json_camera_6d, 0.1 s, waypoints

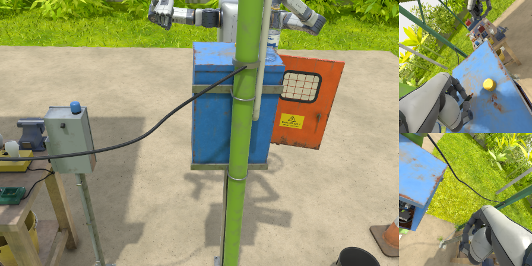R -142 -460 1477, -3 82 57, -21 56 -80, 0, tips 17 36 106, 20 49 107, 6 44 67, -10 42 59, -21 41 54. L 204 -382 1365, -8 93 37, 95 -4 32, 0, tips 18 -33 106, 19 -53 108, 6 -43 68, -10 -42 60, -21 -41 54. Camera 2029, 3 -82 -57
{"right": {"position": [-0.142, -0.460, 1.477], "rotation": [0.977, 0.144, -0.159, -0.213, 0.557, -0.803], "gripper": 0.000, "thumb": [0.017, 0.036, 0.106], "index": [0.020, 0.049, 0.107], "middle": [0.006, 0.044, 0.067], "ring": [-0.010, 0.042, 0.059], "little": [-0.021, 0.041, 0.054]}, "left": {"position": [0.204, -0.382, 1.365], "rotation": [-0.311, -0.373, 0.874, 0.947, -0.045, 0.318], "gripper": 0.000, "thumb": [0.018, -0.033, 0.106], "index": [0.019, -0.053, 0.108], "middle": [0.006, -0.043, 0.068], "ring": [-0.010, -0.042, 0.060], "little": [-0.021, -0.041, 0.054]}}

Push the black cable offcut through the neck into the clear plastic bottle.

{"right": {"position": [-0.143, -0.459, 1.477], "rotation": [0.979, 0.128, -0.160, -0.205, 0.559, -0.804], "gripper": 0.000, "thumb": [0.018, 0.037, 0.106], "index": [0.020, 0.048, 0.107], "middle": [0.007, 0.044, 0.066], "ring": [-0.010, 0.042, 0.058], "little": [-0.021, 0.041, 0.053]}, "left": {"position": [0.226, -0.437, 1.375], "rotation": [-0.475, -0.525, 0.706, 0.843, -0.042, 0.536], "gripper": 0.000, "thumb": [0.018, -0.034, 0.105], "index": [0.019, -0.051, 0.106], "middle": [0.006, -0.044, 0.068], "ring": [-0.010, -0.042, 0.059], "little": [-0.021, -0.041, 0.054]}}
